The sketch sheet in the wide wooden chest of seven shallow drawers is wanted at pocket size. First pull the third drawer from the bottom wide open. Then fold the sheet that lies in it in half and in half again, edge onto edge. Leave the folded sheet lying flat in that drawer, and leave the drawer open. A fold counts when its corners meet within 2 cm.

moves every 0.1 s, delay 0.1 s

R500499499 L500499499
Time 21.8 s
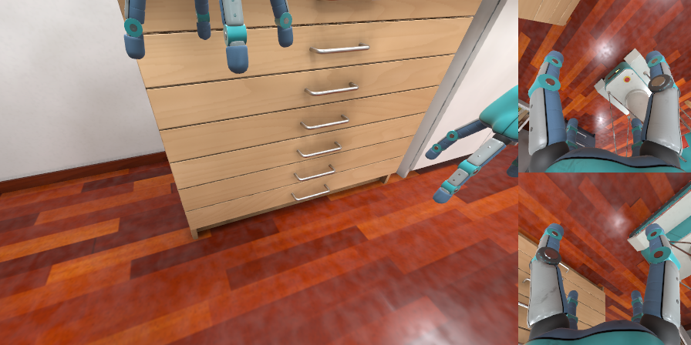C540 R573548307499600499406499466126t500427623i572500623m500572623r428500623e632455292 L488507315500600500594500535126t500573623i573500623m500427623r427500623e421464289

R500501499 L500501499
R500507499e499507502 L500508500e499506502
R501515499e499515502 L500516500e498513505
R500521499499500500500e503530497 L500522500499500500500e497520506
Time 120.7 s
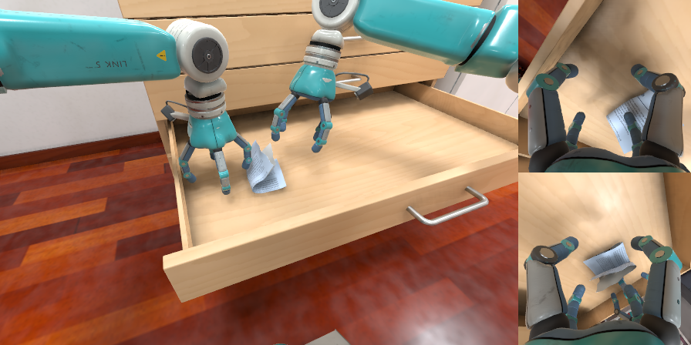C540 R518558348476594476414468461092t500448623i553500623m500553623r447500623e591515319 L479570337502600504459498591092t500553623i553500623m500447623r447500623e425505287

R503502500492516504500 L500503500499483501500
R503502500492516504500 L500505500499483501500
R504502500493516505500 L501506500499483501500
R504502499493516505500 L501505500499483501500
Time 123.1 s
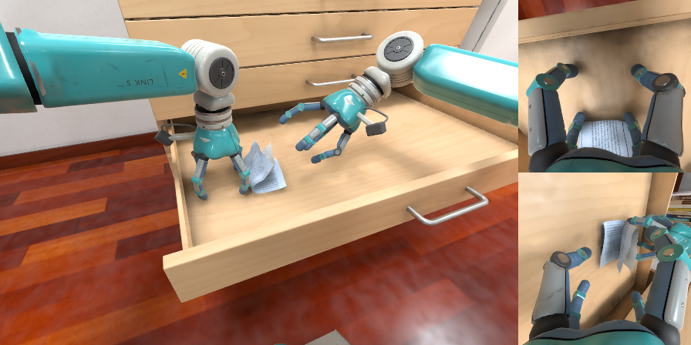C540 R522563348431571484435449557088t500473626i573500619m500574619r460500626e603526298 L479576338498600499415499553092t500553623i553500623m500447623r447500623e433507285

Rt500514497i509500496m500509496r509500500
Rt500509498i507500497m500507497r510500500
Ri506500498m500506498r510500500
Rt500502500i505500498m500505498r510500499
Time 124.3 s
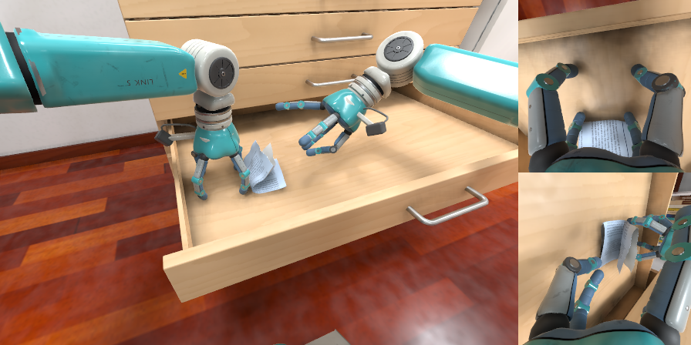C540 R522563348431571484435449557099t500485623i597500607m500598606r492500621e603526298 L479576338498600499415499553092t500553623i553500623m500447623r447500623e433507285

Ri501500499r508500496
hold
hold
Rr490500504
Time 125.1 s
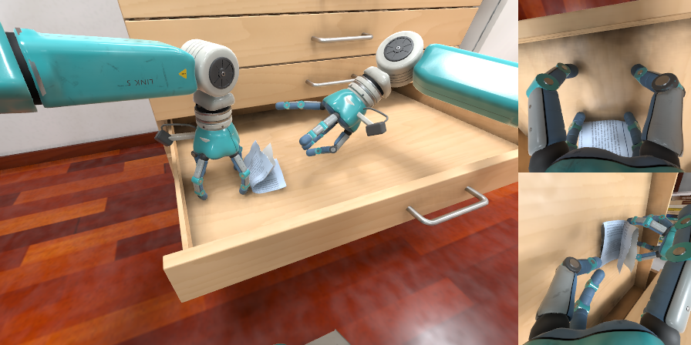C540 R522563348431571484435449557100t500485623i598500607m500598606r489500622e603526298 L479576338498600499415499553092t500553623i553500623m500447623r447500623e433507285

hold
hold
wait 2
R493501499 L501500504500501499500
R484504497500501500500 L501502507500502498500
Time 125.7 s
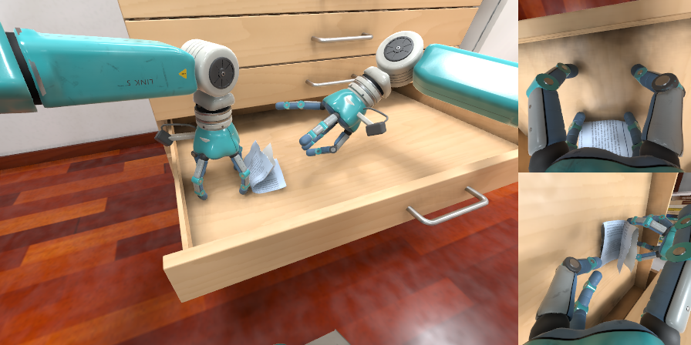C540 R522563348431571484435449557100t500485623i598500607m500598606r485500623e602527298 L479576338498600499415499553092t500553623i553500623m500447623r447500623e433507285

R477506495 L501501505500502499500
R473507495500502500500
R474508495
R478510495 L500498500
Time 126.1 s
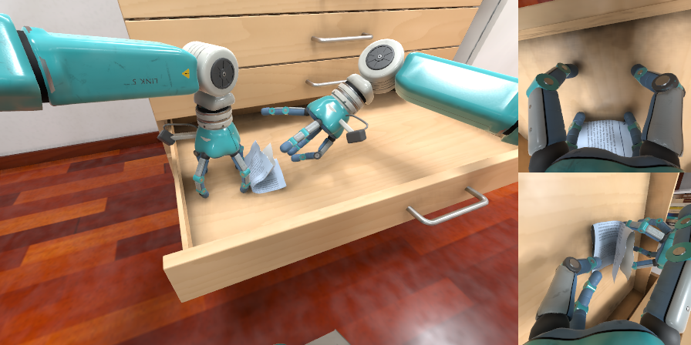C540 R511567346431571486436450558100t500485623i598500607m500598606r485500623e596530299 L479577340500600499416500555092t500553623i553500623m500447623r447500623e435506285

R481511496
R484511497
R488510497
R491508498
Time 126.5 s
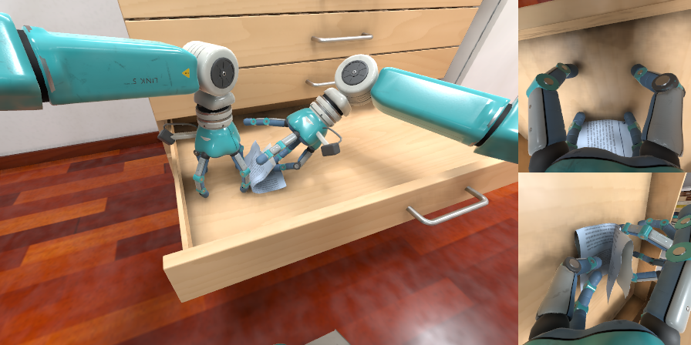C540 R504572344431571486436450558100t500485623i598500607m500598606r485500623e590533299 L479577340500600499416500555092t500553623i553500623m500447623r447500623e435506285

R494506498
R497504499
R498502499
hold
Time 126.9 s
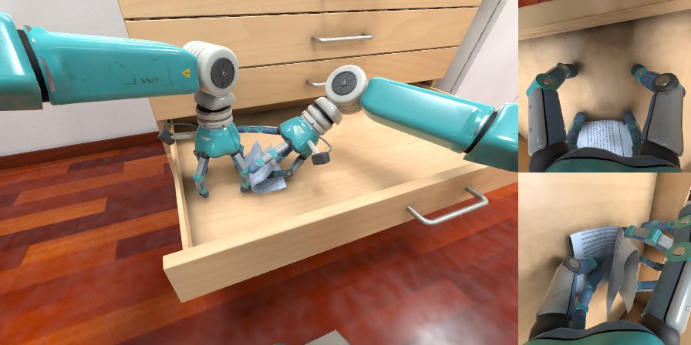C540 R501575344431571486436450558100t500485623i598500607m500598606r485500623e588534299 L479577340500600499416500555092t500553623i553500623m500447623r447500623e435506285

hold
R501498500
hold
hold
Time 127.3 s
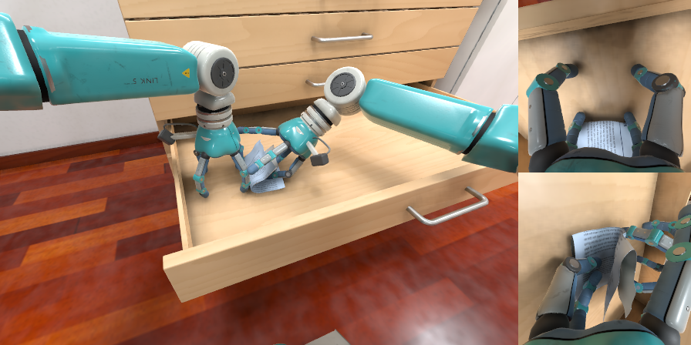C540 R501575344431571486436450558100t500485623i598500607m500598606r485500623e588534299 L479577340500600499416500555092t500553623i553500623m500447623r447500623e435506285

hold
R500499500
R500500500
hold
R500500499
R500500499
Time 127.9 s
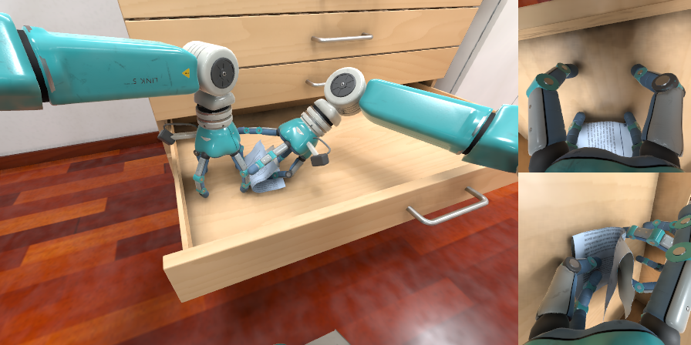C540 R501576344431571486436450558100t500485623i598500607m500598606r485500623e588534299 L479577340500600499416500555092t500553623i553500623m500447623r447500623e435506285

R500500500
hold
R500499500
hold
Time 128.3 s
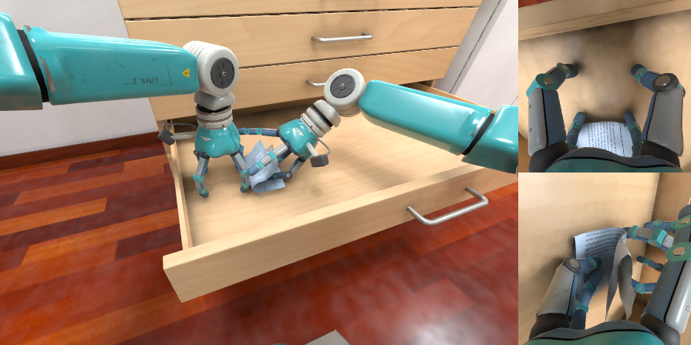C540 R501576344431571486436450558099t500485623i598500607m500598606r485500623e588534299 L479577340500600499416500555092t500553623i553500623m500447623r447500623e435506285

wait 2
R500500499 L502499500501500499500
L504499501501500497500
L504498501501500496500
L503497500501500495500
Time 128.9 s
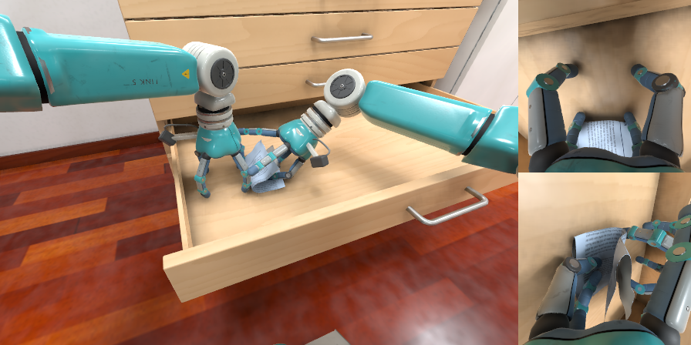C540 R501576344431571486436450558099t500486623i598500607m500598606r485500623e588534299 L480577340503600500416502555092t500553623i553500623m500447623r447500623e434507285

L504497500501500495500
L503497501501500496500
L504497501501500496500
L504497500501500496500
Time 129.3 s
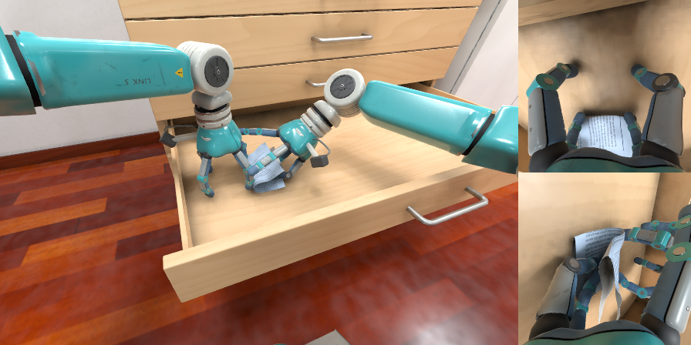C540 R501576344431571486436450558099t500486623i598500607m500598606r485500623e588534299 L482576341509600502417507555092t500553623i553500623m500447623r447500623e432508285

L504497500501500497500
L504497501
L505497501500500499500
L505497501
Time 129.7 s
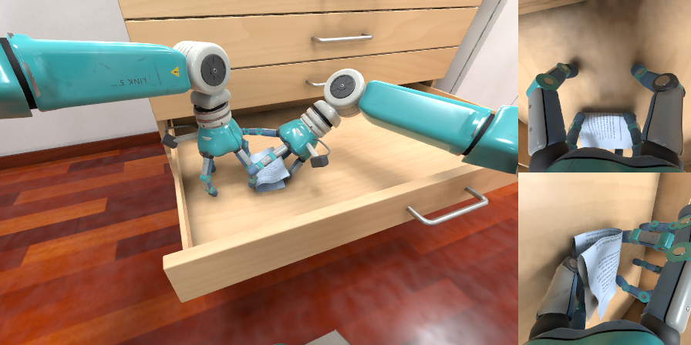C540 R501576344431571486436450558099t500486623i598500607m500598606r485500623e588534299 L484576341513599503417510555092t500553623i553500623m500447623r447500623e432508285

L505498500
L504498500
L503498500
hold
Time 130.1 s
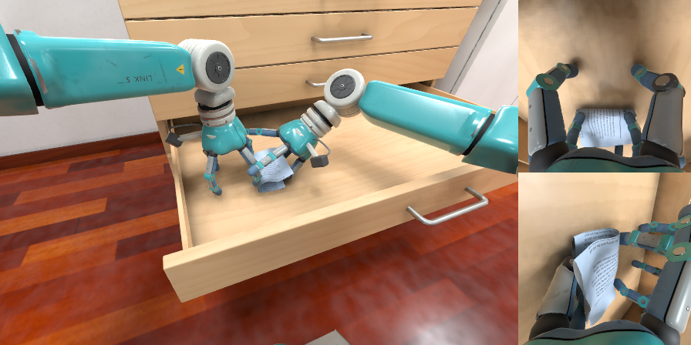C540 R501576344431571486436450558099t500486623i598500607m500598606r485500623e588534299 L486575341514599503417510555092t500553623i553500623m500447623r447500623e433507285

hold
hold
hold
Le499496502
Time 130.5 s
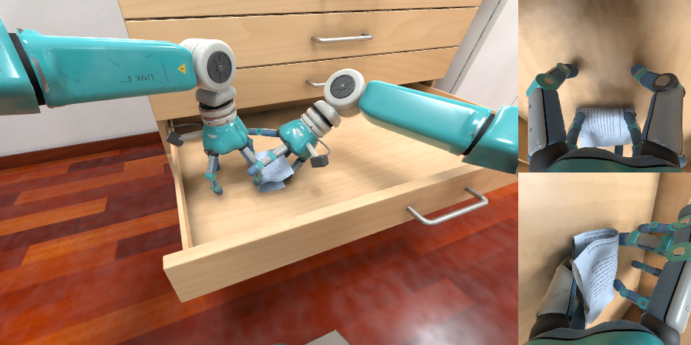C540 R501576344431571486436450558099t500486623i598500607m500598606r485500623e588534299 L486575341514599503417510555092t500553623i553500623m500447623r447500623e433507285

Lm500500499
L500500500r499500500e499493504
L500501500
L501501500m500499500
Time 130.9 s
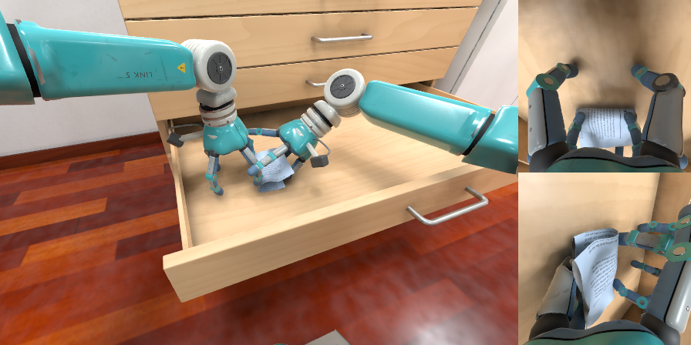C540 R501576344431571486436450558099t500486623i598500607m500598606r485500623e588534299 L486575341514599503417510555092t500553623i553500623m500448623r447500623e433505286

L503502500500500502500
L503502500499500503500
L503501500499500504500
L503501500499500504500
